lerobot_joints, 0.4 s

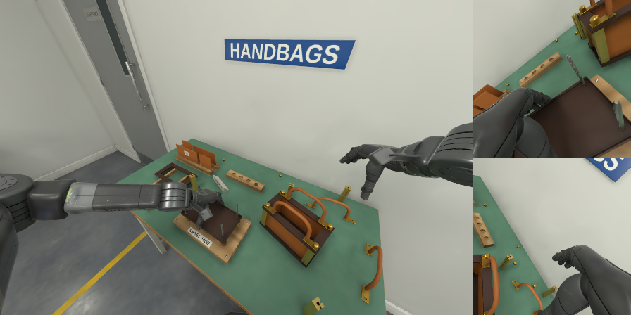R joints 121 80 -101 131 -112 71 -125, 422 -306 1104, 17 0 -98, 98 0 17, 96, tips 15 -12 123, 21 106 124, 4 106 125, -13 107 122, -28 104 102. L joints 88 48 -109 117 46 -45 59, 440 115 870, -2 -5 -100, -86 51 -1, 96, tips 15 21 119, 21 -108 123, 4 -107 125, -12 -106 122, -28 -101 104. Torso joints 305. Base. Camera 95 3 1410, 79 4 -61, 4 -100 0
{"right_j1.pos": 121.5, "right_j2.pos": 80.2, "right_j3.pos": -101.2, "right_j4.pos": 131.0, "right_j5.pos": -111.6, "right_j6.pos": 71.0, "right_j7.pos": -125.3, "right_grip.pos": 100, "right_thumb_x.pos": 15.0, "right_thumb_y.pos": -12.0, "right_thumb_z.pos": 123.1, "right_index_x.pos": 21.1, "right_index_y.pos": 105.6, "right_index_z.pos": 124.2, "right_middle_x.pos": 4.0, "right_middle_y.pos": 106.3, "right_middle_z.pos": 125.3, "right_ring_x.pos": -12.5, "right_ring_y.pos": 106.7, "right_ring_z.pos": 121.6, "right_little_x.pos": -28.1, "right_little_y.pos": 104.4, "right_little_z.pos": 102.2, "left_j1.pos": 88.1, "left_j2.pos": 48.2, "left_j3.pos": -109.4, "left_j4.pos": 117.0, "left_j5.pos": 45.7, "left_j6.pos": -44.7, "left_j7.pos": 59.3, "left_grip.pos": 100, "left_thumb_x.pos": 14.8, "left_thumb_y.pos": 20.5, "left_thumb_z.pos": 119.3, "left_index_x.pos": 21.1, "left_index_y.pos": -108.1, "left_index_z.pos": 123.3, "left_middle_x.pos": 4.2, "left_middle_y.pos": -107.1, "left_middle_z.pos": 124.8, "left_ring_x.pos": -12.0, "left_ring_y.pos": -106.3, "left_ring_z.pos": 121.8, "left_little_x.pos": -27.9, "left_little_y.pos": -101.1, "left_little_z.pos": 103.8, "t1.pos": 305.5, "forward.pos": 0.0, "left.pos": 0.0, "turn_left.pos": 0.0}

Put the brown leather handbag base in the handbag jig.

{"right_j1.pos": 121.6, "right_j2.pos": 80.1, "right_j3.pos": -101.1, "right_j4.pos": 131.0, "right_j5.pos": -111.4, "right_j6.pos": 71.1, "right_j7.pos": -125.3, "right_grip.pos": 100, "right_thumb_x.pos": 14.9, "right_thumb_y.pos": -12.0, "right_thumb_z.pos": 123.1, "right_index_x.pos": 21.1, "right_index_y.pos": 105.6, "right_index_z.pos": 124.3, "right_middle_x.pos": 3.9, "right_middle_y.pos": 106.3, "right_middle_z.pos": 125.3, "right_ring_x.pos": -12.6, "right_ring_y.pos": 106.7, "right_ring_z.pos": 121.6, "right_little_x.pos": -28.2, "right_little_y.pos": 104.3, "right_little_z.pos": 102.2, "left_j1.pos": 84.1, "left_j2.pos": 46.8, "left_j3.pos": -110.6, "left_j4.pos": 114.4, "left_j5.pos": 39.8, "left_j6.pos": -42.3, "left_j7.pos": 62.1, "left_grip.pos": 100, "left_thumb_x.pos": 14.8, "left_thumb_y.pos": 20.4, "left_thumb_z.pos": 118.5, "left_index_x.pos": 21.2, "left_index_y.pos": -109.1, "left_index_z.pos": 123.3, "left_middle_x.pos": 4.2, "left_middle_y.pos": -106.1, "left_middle_z.pos": 124.8, "left_ring_x.pos": -12.0, "left_ring_y.pos": -105.3, "left_ring_z.pos": 121.7, "left_little_x.pos": -27.9, "left_little_y.pos": -101.8, "left_little_z.pos": 103.5, "t1.pos": 304.7, "forward.pos": 0.0, "left.pos": 0.0, "turn_left.pos": 0.0}
